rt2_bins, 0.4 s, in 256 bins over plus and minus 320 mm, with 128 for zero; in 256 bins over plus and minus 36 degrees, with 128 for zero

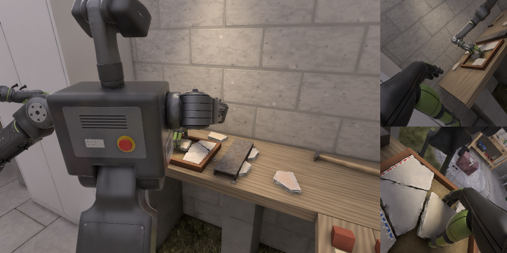R 481 -113 48, -1 -1 -100, -93 36 0, 80, tips 16 -2 126, 24 94 126, 7 92 125, -10 43 56, -22 42 51. L 301 439 283, 28 -38 -88, -51 72 -47, 96, tips 15 12 123, 21 -106 124, 4 -106 125, -13 -107 122, -28 -104 102. Base. Camera -554 -262 603, 91 9 -41, 9 -100 -2

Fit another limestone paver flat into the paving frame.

0 126 128 123 128 129 131 82 128 128 128 128 128 128 128 128 128 128 128 128 128 128 128 128 128 128 128 128 128 0 128 128 128 128 128 128 128 128 128 128 128 128 128 128 128 128 128 128
